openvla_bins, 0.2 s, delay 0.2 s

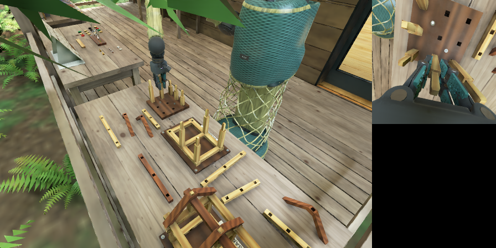R -149 -231 1156, 0 73 69, -82 39 -41, 19. Base. Camera 743, 0 -72 -69

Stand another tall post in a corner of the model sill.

128 121 120 128 128 128 24 128 128 128
